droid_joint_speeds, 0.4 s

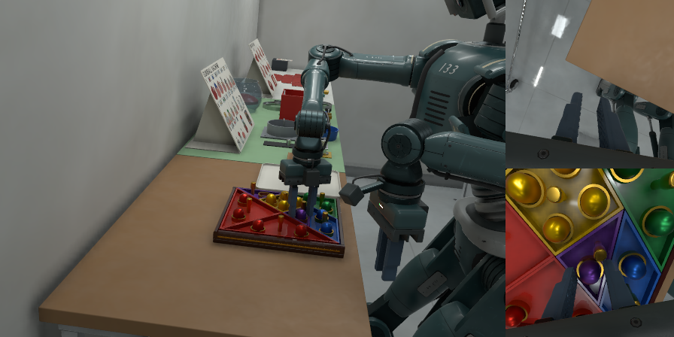R joints 91 10 -110 100 -92 70 -23, 380 15 44, 0 0 -100, -92 -39 0, 33. L joints 105 108 -109 138 -96 91 -136, 244 395 121, 0 0 -100, 24 -97 0, 20. Torso joints 381. Base. Camera 401 1148 517, 8 -94 -32, -99 -11 8

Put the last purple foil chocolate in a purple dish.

[0.22, 0.31, 0.14, 0.27, 0.18, 0.16, -0.10, 0.70, 0.00, 0.00, 0.00, 0.00, 0.00, 0.00, 0.01, 0.82, 0.000, 0.000, 0.000, 0.000]
